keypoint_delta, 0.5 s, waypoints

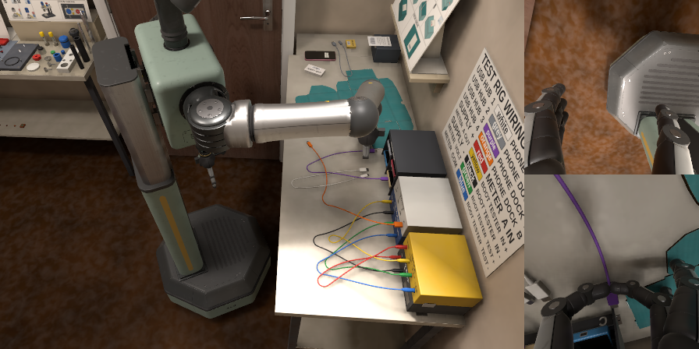R 362 1065 941, 15 98 9, 19 -12 97, 0, tips 0 -11 128, 23 87 140, 0 5 131, -23 80 144. L -287 1421 1128, 0 100 0, 36 0 -93, 126, tips 0 76 145, 23 -74 147, 0 -74 147, -23 -74 147. Base. Camera 1891, -2 79 62, 100 2 0

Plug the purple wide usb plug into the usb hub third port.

R498483501499500498499500498t500502500i500499501m500496498r500505497 L500500500500499499500500499 B500500500
